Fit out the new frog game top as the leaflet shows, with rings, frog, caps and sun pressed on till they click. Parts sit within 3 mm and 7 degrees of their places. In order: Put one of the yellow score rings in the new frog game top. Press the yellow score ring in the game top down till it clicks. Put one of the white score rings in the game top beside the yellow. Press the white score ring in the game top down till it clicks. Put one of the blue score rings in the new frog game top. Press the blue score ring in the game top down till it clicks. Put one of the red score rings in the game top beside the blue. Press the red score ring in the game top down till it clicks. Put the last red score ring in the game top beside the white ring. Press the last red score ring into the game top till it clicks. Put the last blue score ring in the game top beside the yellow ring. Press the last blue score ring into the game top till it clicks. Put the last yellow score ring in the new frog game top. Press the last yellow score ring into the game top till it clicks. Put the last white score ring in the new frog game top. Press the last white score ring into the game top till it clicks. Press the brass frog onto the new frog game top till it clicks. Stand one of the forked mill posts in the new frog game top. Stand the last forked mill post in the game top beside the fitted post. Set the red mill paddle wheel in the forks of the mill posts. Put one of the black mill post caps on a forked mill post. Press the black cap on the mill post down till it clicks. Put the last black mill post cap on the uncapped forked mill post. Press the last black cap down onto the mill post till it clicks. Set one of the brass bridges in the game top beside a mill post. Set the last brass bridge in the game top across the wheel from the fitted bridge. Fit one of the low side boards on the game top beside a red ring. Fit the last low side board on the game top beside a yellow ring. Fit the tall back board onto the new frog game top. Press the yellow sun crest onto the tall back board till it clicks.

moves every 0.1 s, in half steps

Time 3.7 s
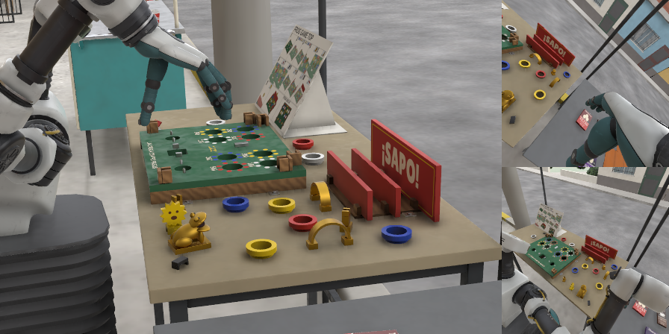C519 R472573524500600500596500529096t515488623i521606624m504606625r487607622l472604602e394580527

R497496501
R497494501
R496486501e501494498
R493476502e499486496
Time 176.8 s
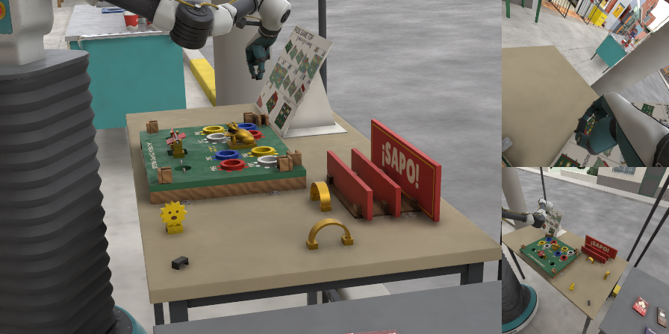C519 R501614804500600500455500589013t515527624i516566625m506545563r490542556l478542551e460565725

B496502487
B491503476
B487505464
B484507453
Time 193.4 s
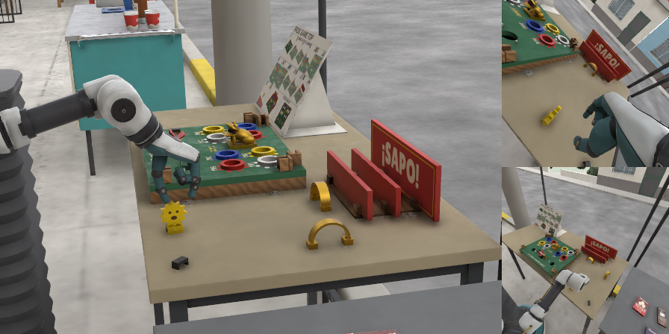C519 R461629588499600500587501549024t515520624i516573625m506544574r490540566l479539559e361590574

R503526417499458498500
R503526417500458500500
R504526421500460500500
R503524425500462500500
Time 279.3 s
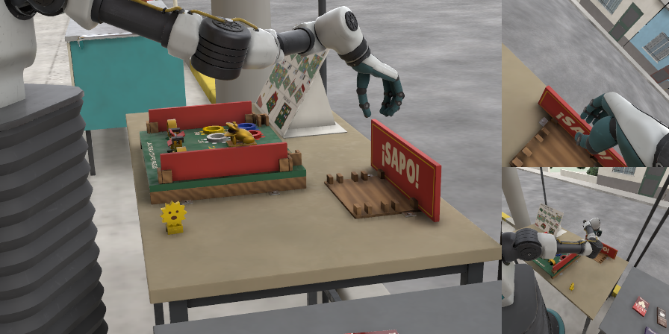C519 R568609658499600500594501534026t515527625i521568625m504567625r488568622l473570609e483559597

R567494432499528499500
R546500450499520499500
R521508473499512499500
R505514488
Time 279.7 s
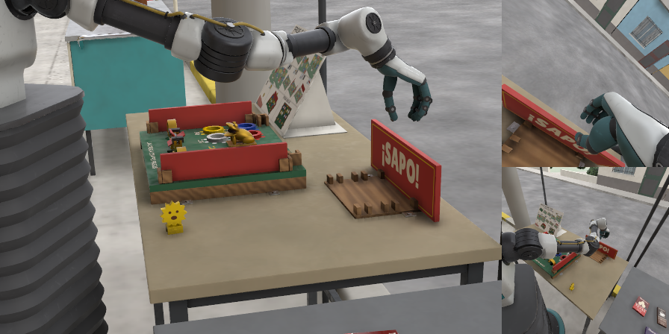C519 R580609647499600500598501519026t515527625i521568625m504567625r488568622l473570609e484561604

R496514499
R494506500
hold
hold
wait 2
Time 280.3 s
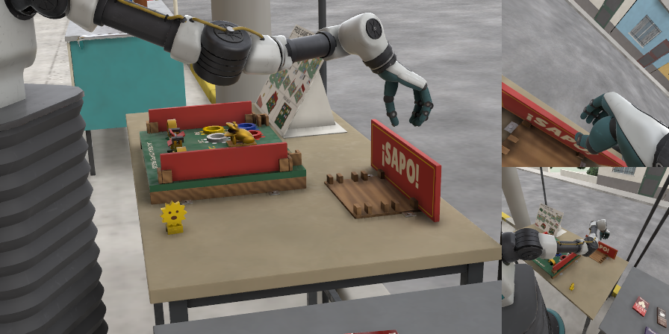C519 R580611647499600500598501519026t515527625i521568625m504567625r488568622l473570609e483563605

hold
R493496499
hold
hold
hold
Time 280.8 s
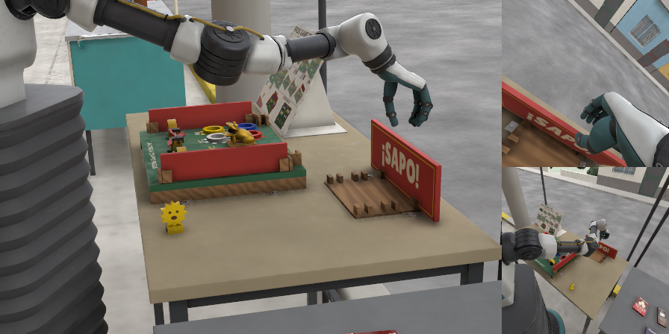C519 R579612647499600500598501519026t515527625i521568625m504567625r488568622l473570609e483563604

R493516499
R491534498
R490548496
R494546497500500497500t500501500i500501500r500498500l500499500
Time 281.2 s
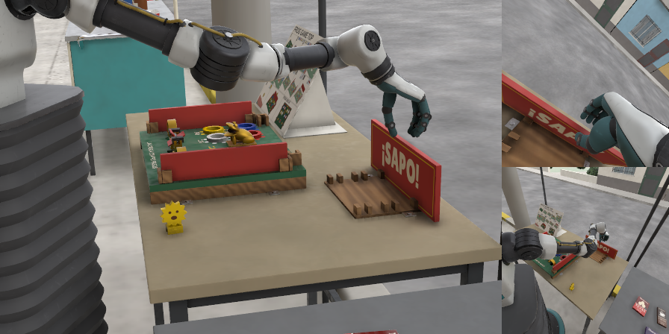C519 R579619647499600500598501519026t515527625i521568625m504567625r488568622l473570609e482566606

R493542499t500506499i500498500m500498500
R494532500t500505500i500496500m500495500r500495500l500496500
R496518499t500505500m500495500r500495500l500495500
R496506499t500503500i500496500m500495500r500495500l500495500
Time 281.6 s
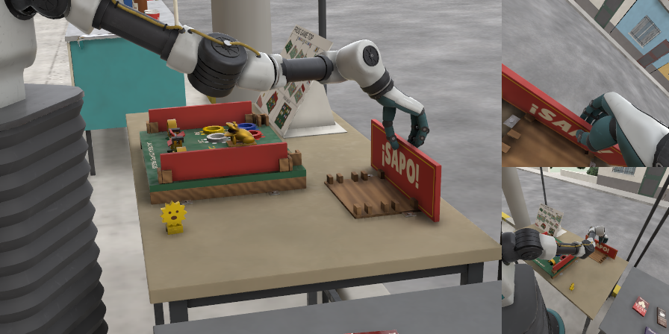C519 R579625647500600500598500519016t516532624i521564625m504563625r488562622l473565609e480569608

R496500499t499504500i500496500m500495500r500494500l500495500
Rt499504500i500496500m500495500r500495500l500495500
Rt500504500i500495500m500494500r500494500l500495500
Rt500499500i500495500m500499500r500499499l500495500
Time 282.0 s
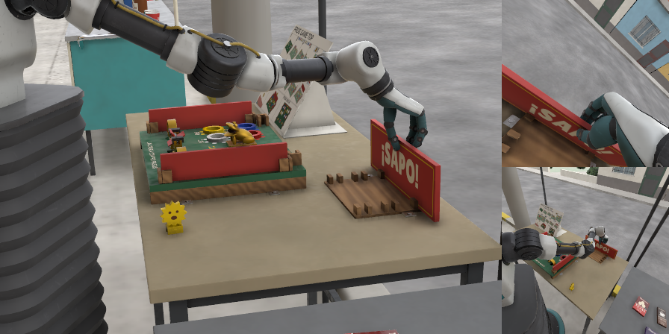C519 R579625647500600500598500519010t515534625i521559625m504558626r488557622l473559609e480570609

Ri500495500r500500499l500495500
Ri500495500l500495500
Rt501507498i500499499m500497499
Rt501514496i500497498m500496498
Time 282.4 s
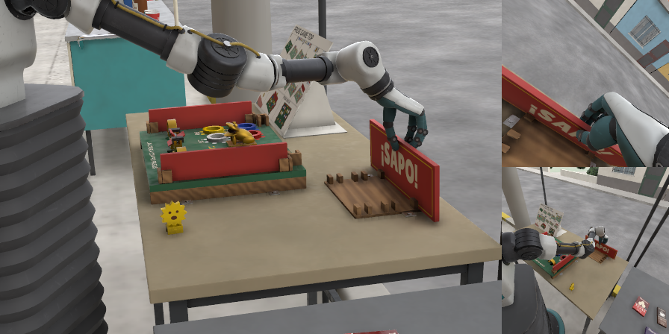C519 R579625647500600500598500519009t515532625i521556625m504557625r488558621l472555610e480570609

Rt502519494i500495497m500495498r500499500
R496482499
R496460499t501516495i499494498
R494440500r500499499
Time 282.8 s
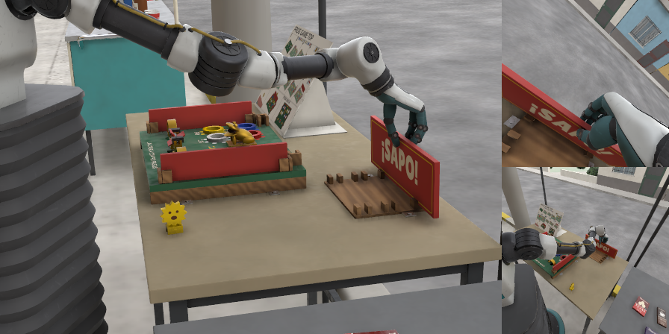C519 R579622647500600500598500519008t515534624i521557625m504557625r488557622l472555610e481569607

R489436503
R475444518m500495498l501498499
R455454540i500491497l500499500
R436462561500498500500
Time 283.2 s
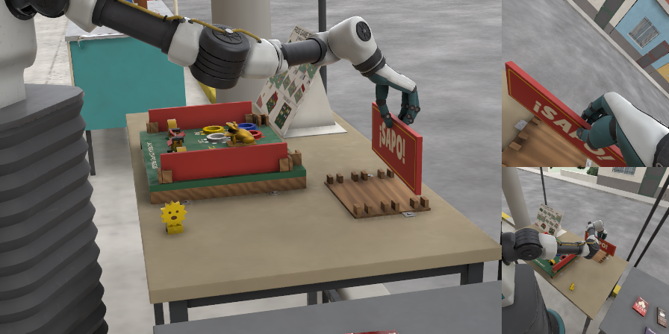C519 R574613652501600500598499519007t516535624i521558626m503557625r488556621l473554609e482564601

R424464574
R420468582500496500500
R418470585
R416472586
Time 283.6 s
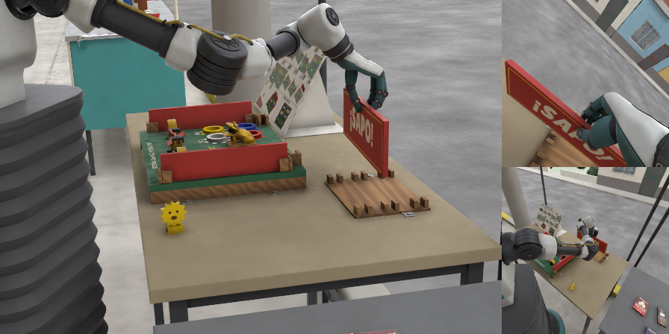C519 R559607668501600500598499521007t516535624i521558626m503557625r488556621l473554610e481567601

R418472585500498500500
R418472585501496499500t499514496m501495498
R419472583
R419472583500496500500
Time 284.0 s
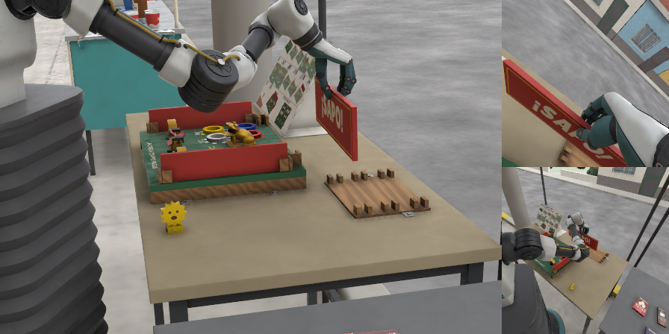C519 R543603685502600500597498522007t516535625i521558626m504557626r488556621l473554610e475578613

R416472586
R416472586
R416472586500498500500
R418474585500496497500
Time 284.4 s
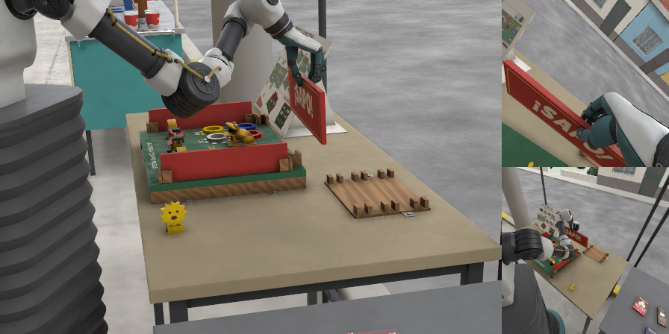C519 R528598702502600500597498524007t516535625i521558626m504557626r488556621l473554610e465587634

R419480583
R423494576500498500500
R431512567500498500500
R451528548500498500500
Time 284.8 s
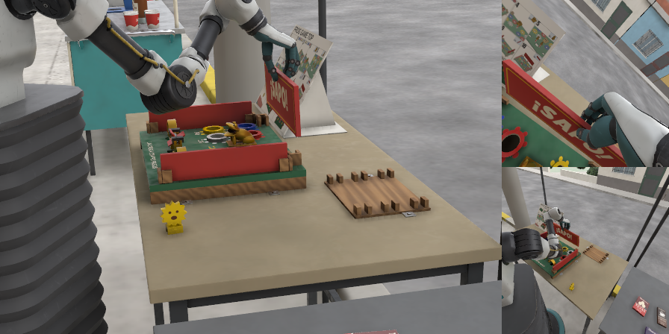C519 R514599717502600500597498526007t516535625i521558626m504557626r488556621l473554610e451590651

R473536524
R492530506t498514495l501499499
R497518497
R499504499
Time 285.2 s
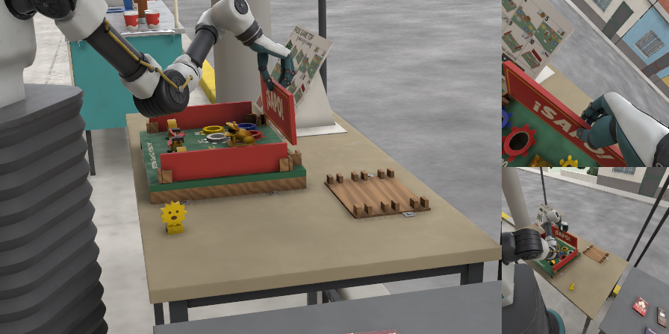C519 R512605719502600500597498526007t515535625i521558626m504557626r488556621l473553609e447592652

hold
hold
hold
hold
hold
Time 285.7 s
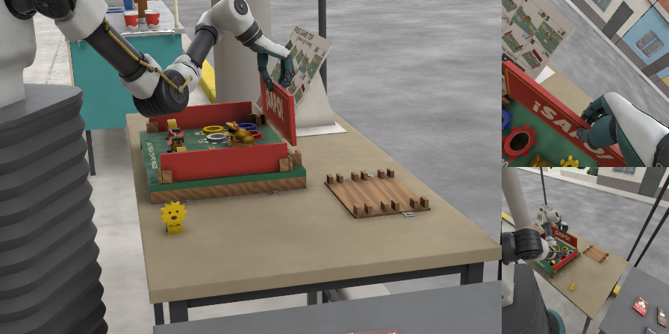C519 R512605719502600500597498526007t515535625i521558626m504557626r488556621l473553609e447592652

hold
hold
R500494497
hold
hold
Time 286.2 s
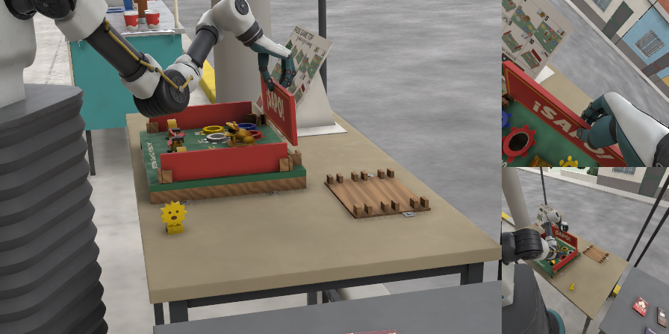C519 R513605719502600500597498526007t515535625i521558626m504557626r488556621l473553609e447592652

hold
R496494496502498504500
R497494494505496510500
R497494494
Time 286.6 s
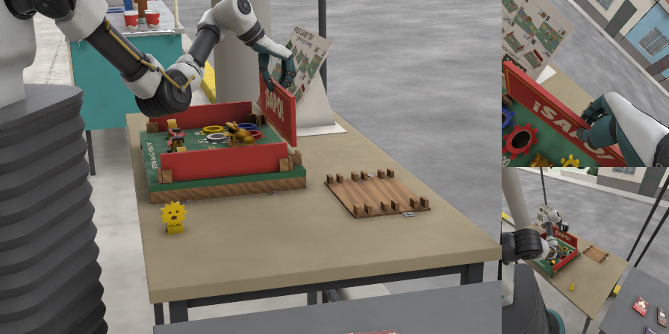C519 R512605718498600502596501528007t515535625i521558626m504557626r488556621l473553609e449592651

R497496497
hold
hold
hold
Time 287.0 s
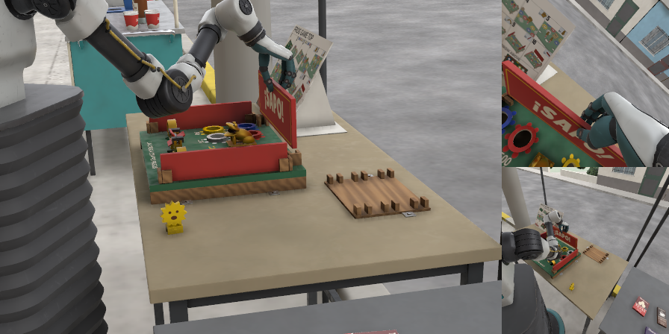C519 R512606718498600502596501528007t515535625i521558626m504557626r488556621l473553609e449592650

hold
R497498497
R497502497
R497510497
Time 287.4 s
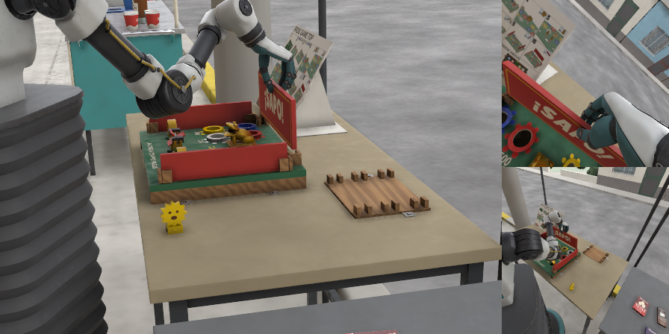C519 R512606718498600502596501528007t515535625i521558626m504557626r488556621l473553609e449592650

R496512499
R497512500
R497508500m500494497l500501500
R499506499
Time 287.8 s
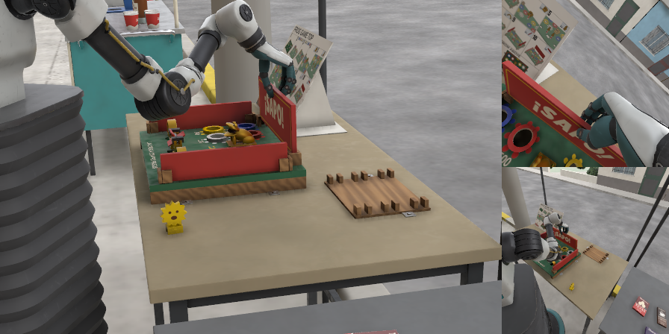C519 R512610718498600502596501528007t515535625i521558626m504557625r488556621l473554609e448593649

R497502497
hold
hold
hold
R496508499
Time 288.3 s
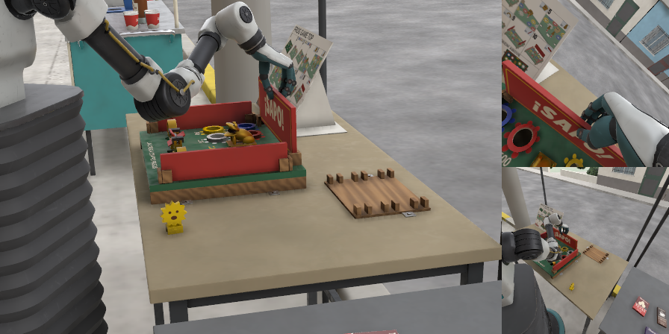C519 R512610718498600502596501528007t515535625i521558626m504556625r488556621l473554609e448593649

R496522499
R496524499
hold
R497498500
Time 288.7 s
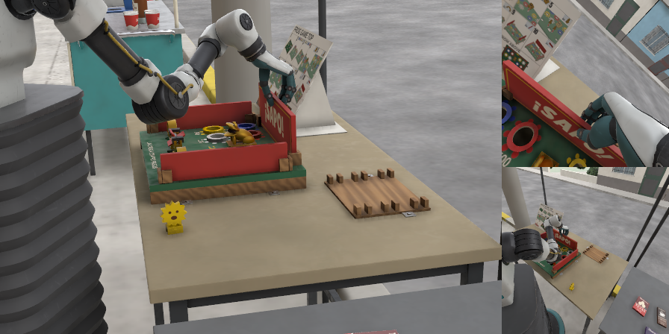C519 R512615718498600502596501528007t515535625i521558626m504556625r488556621l473554609e447595648

hold
hold
R497496497t499510497i499493498m501496498
R497494497t500504499i500498499m500499499
R499478499t500499500i500501500m500501500r500501500l500501500
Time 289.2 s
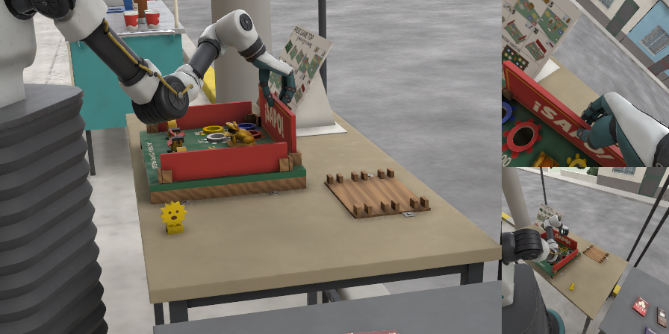C519 R512615718498600502596501528008t515534625i521558626m504557625r488556621l473554609e447595648

R497456500t500497500i500503500m500503500r500504500l500504500
R497448500t500495500i500505500m500505500r500506500l500506500
R497458497t500491500i500509500m500510500r500509501l498513500
R497474497t500494500i500507500m500508500r500507501l499511500
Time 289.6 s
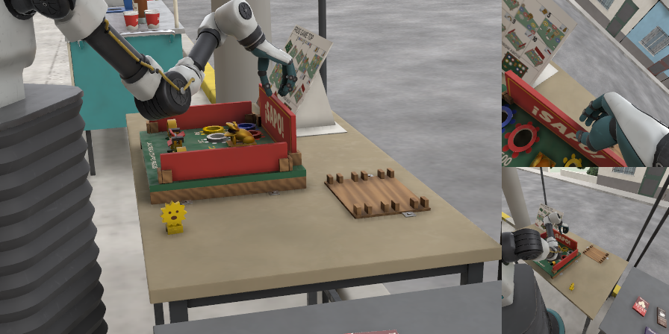C519 R512607718498600502596501528020t515529625i521564626m504563625r488563621l473562609e449593649

R499484499r500505501l500508500
R497492500m500501500
hold
Rt500501500i500499500
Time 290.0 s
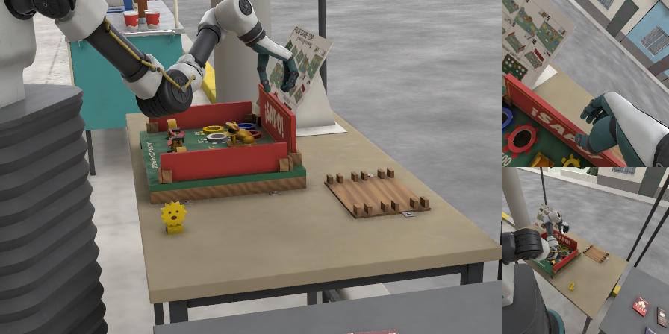C519 R512606718498600502596501528027t515526625i521568626m504568625r488568622l473569609e449592650

hold
hold
hold
hold
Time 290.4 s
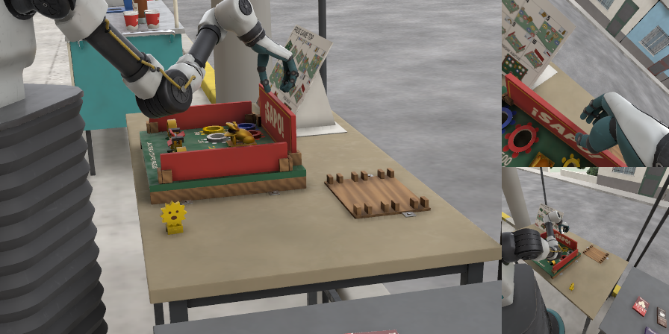C519 R512606718498600502596501528026t515527625i521567626m504567625r488568622l473569609e449592650

R496498499
hold
hold
hold
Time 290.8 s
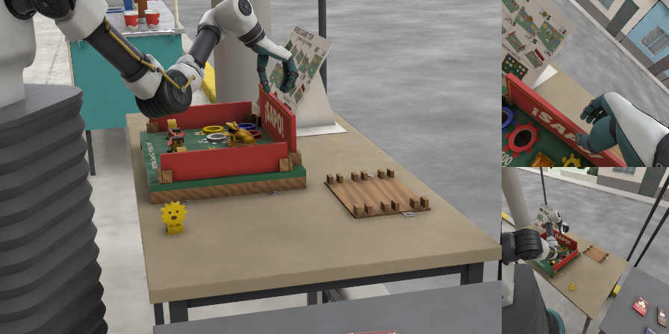C519 R512606718498600502596501528026t515527625i521567626m504567625r488568622l473569609e449592650

B499500499
B493498496
B483496491
B472494485
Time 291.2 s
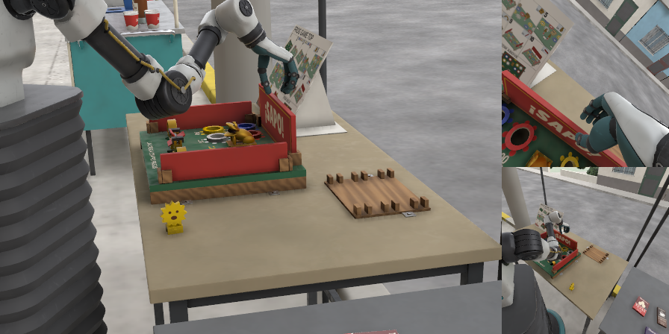C519 R513606715498600501596502527026t515527625i521567626m504567625r488568622l473569609e449592646

B461492478
B451490473
B444489469
B440488467
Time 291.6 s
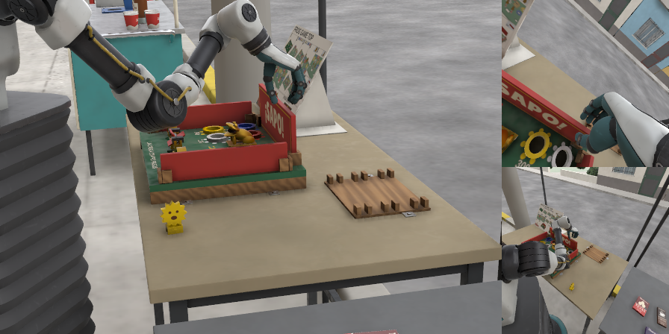C519 R516606683498600502598501519026t515527625i521567626m504567625r488568622l473569609e447592619

B438487465
B438488465
B441489467
B446489470
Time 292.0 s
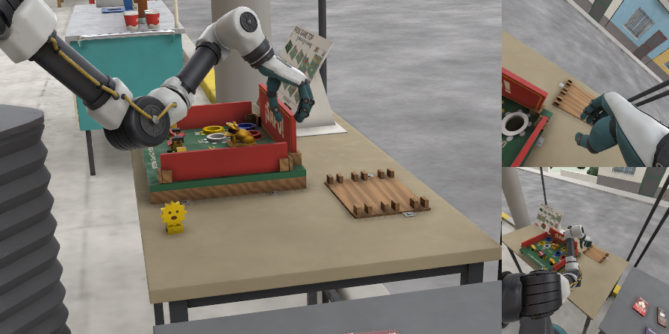C519 R516606641498600502600502509026t515527625i521567626m504567625r488568622l473569609e442592586

B454490474
B463492479
R502500505500500500500 B474495485
B485497492
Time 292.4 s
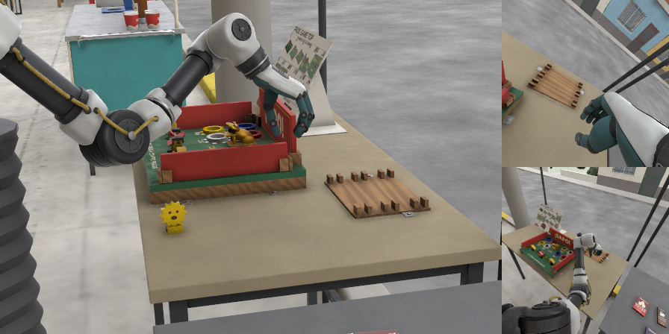C519 R514606614499600503600501503026t515527625i521567626m504567625r488568622l473569609e436592565

hold
hold
hold
hold
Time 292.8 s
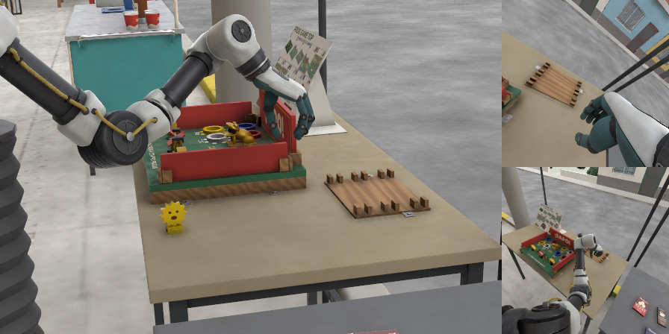C519 R514606614499600503600501503026t515527625i521567626m504567625r488568622l473569609e436592563

hold
hold
hold
hold
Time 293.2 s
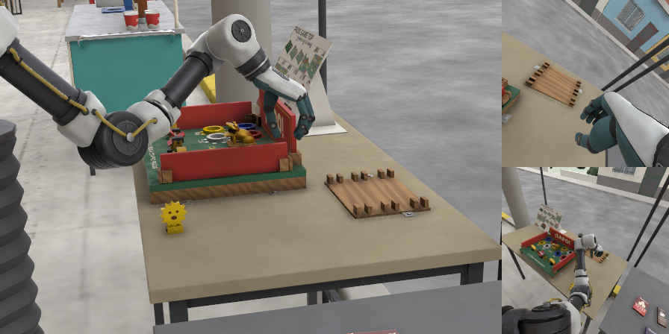C519 R514606613499600503600501503026t515527625i521567626m504567625r488568622l473569609e436592563

hold
Rt500499500i500502500
R496496498t500492501i501510502m500505501r500496498
Rt500479501i501523502m501517502r501482487l502489496
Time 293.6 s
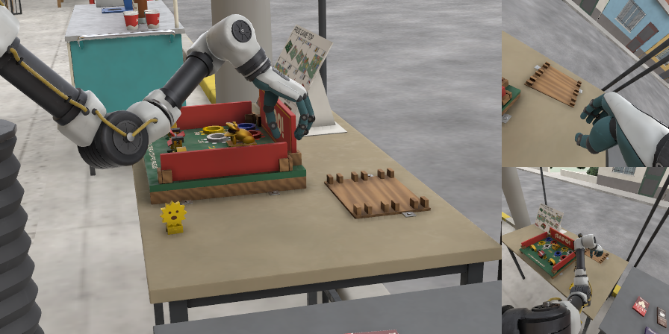C519 R514606614499600503600501503030t515525625i521570626m504568626r488567621l473569609e436592563

Rt500468499i502529500m502530501r502473467l505475483
Rt500470497i502525497m502532499r502479457l507470461
Ri501516497r501491464l505483461
Ri501508498m501510498r500501482l501496471
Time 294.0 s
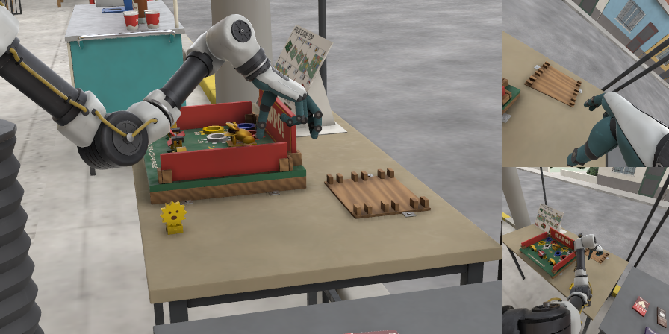C519 R514606613499600503600501503096t515491624i523603625m506603626r490539576l479538573e436592563

Rr500500494l500500490
Rr500500498
R496496500500498500500t500511501i500493501m500493500r500500496l500501497
R488500498500490500500t500516501i500489501m500488500l500501497
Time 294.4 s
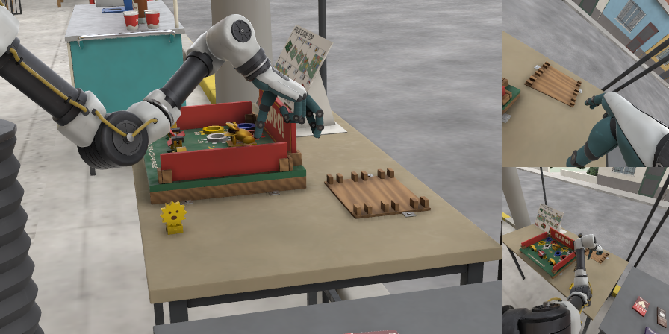C519 R514606613498600503600501503096t515491624i524603625m506604625r490540569l479538562e436592563

R475504496500480500500t500515501i500487500m500488500
R463508494500470500500t500512500i500489500m500488500r500500499
R456510493500464500500t500514500i500489500m500488500
R452512493499460497500t500514500i500488500m500488500
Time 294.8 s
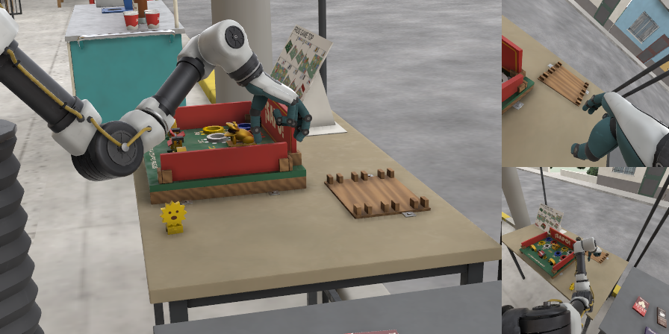C519 R508608613498600502598502521063t515510624i524587626m506588625r490540567l479539560e434596556

R452512493499458497500t500512500i500488500m500488500
R449514494500458500500t500510500i500488500m500488500
R452514493500458500500t500509500i500488500m500488500
R452514493500458500500t501499500i500499500m500499500r500500499
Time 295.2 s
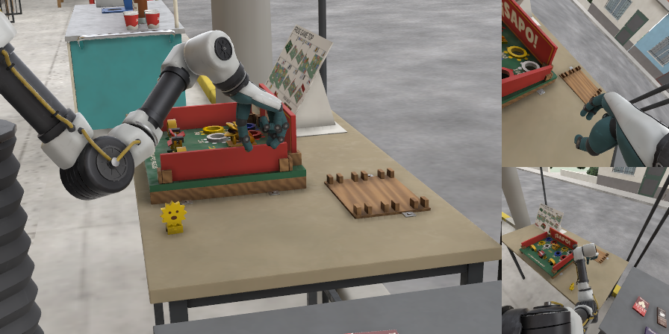C519 R499611611499600501588501547033t515524625i524571626m506572625r490540567l479539560e432600545

R450514492500458500500t501505499i500496499m500497499r500500498l500500499
R450512492500458500500t500501500i500498500m500498500r500500499l501500500
R452514493500460500500t500507499i499494499m500494499r500500499l500500499
R451514495500460500500t500501500i500497500m500496500r500500501l500500501
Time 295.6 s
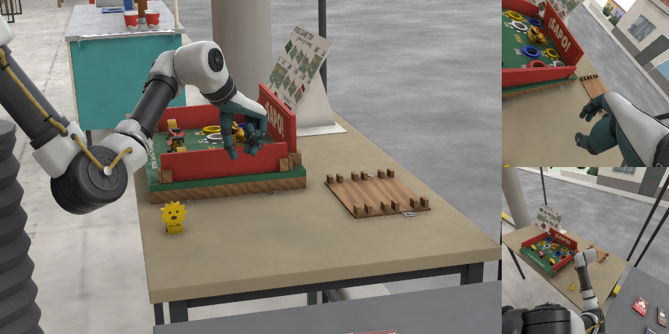C519 R490615610499600501571500570026t515527624i524568625m506569625r490540565l479539559e431600534

R451514495500458500500t500503500m500499500r500501500l500500501
R451514495500458500500t501508498i500497499m500497499r500501498l500500498
R452514493500458500500t500502500i500499500m500499500r500500499l501500500
R452514493500458500500t500497501i500501501r500500501
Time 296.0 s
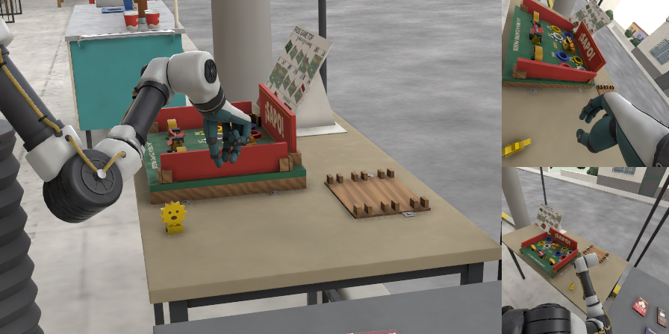C519 R481618608499600500549500587017t516533623i524564624m506566624r490541564l479539558e431599524

R451514495500458500500i500502501m500501501l500500501
R451514495500458500500r500500501
R451514495500458500500
R452514493500458500500
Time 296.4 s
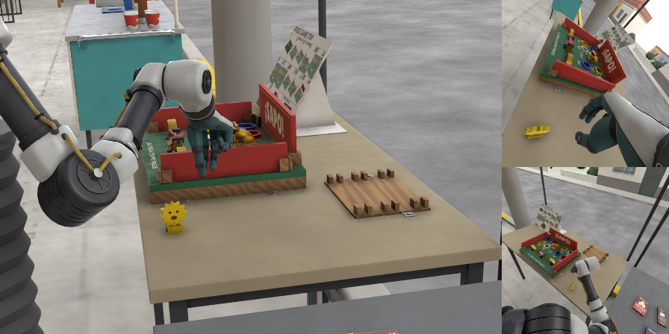C519 R472621607500600500522500598023t515528625i524566625m506567625r490540566l478539559e431597517

R451514495502460501500
R451514495502458501500
R451514495500458500500
R454514494500460500500
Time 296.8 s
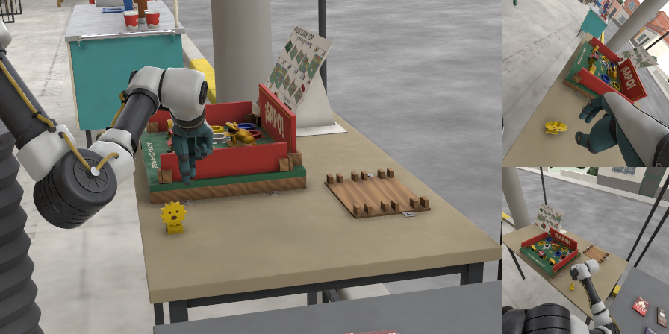C519 R463624605500600500494500600024t515528625i524566625m506567625r490540566l478539559e430596513

R455512495500462500500
R465508498500470500500
R473504499500478500500
R487502500
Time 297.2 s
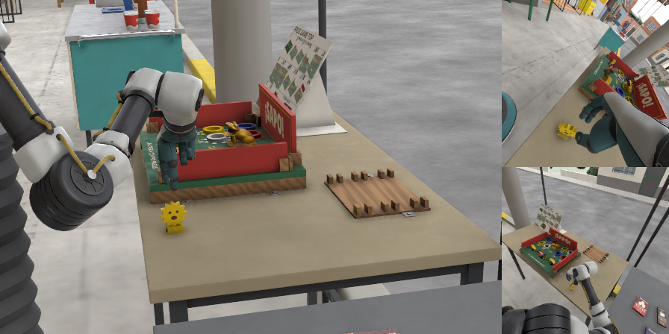C519 R456627605500600500473500596024t515528625i524566625m506567625r490540566l478539559e429597513

hold
R499500502
hold
hold
